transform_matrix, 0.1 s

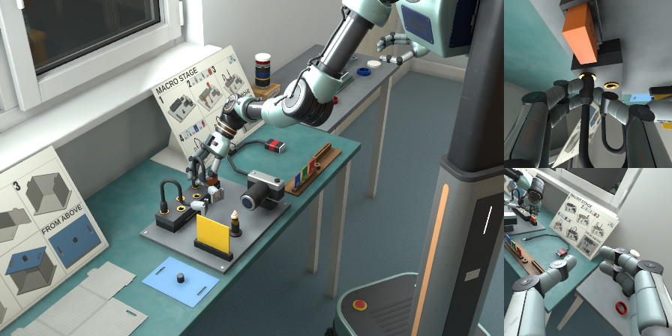R 432 -49 1036, 40 88 -24, 87 -29 41, 30, tips 0 -24 146, 12 23 146, -12 23 147. L 315 620 801, -16 64 -75, -96 -26 -1, 10, tips 0 14 145, 12 -14 146, -12 -13 146. Base. Camera -1023 1004 1744, 77 -32 -55, -38 -92 0
right matrix: -0.289 0.868 0.404 0.432 0.377 -0.285 0.881 -0.049 0.880 0.407 -0.244 1.036; gripper: 0.030; thumb: 0.000 -0.024 0.146; index: 0.012 0.023 0.146; middle: -0.012 0.023 0.147
left matrix: 0.209 -0.964 -0.163 0.315 -0.725 -0.265 0.636 0.620 -0.657 -0.015 -0.754 0.801; gripper: 0.010; thumb: 0.000 0.014 0.145; index: 0.012 -0.014 0.146; middle: -0.012 -0.013 0.146
base: 0.000 0.000 0.000

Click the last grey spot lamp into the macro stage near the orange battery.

right matrix: -0.289 0.868 0.404 0.432 0.375 -0.286 0.882 -0.050 0.881 0.407 -0.243 1.036; thumb: 0.000 -0.024 0.145
left matrix: 0.209 -0.964 -0.163 0.315 -0.725 -0.264 0.636 0.620 -0.656 -0.014 -0.754 0.794; gripper: 0.000; thumb: 0.000 -0.011 0.131; index: 0.012 0.007 0.136; middle: -0.012 0.005 0.137
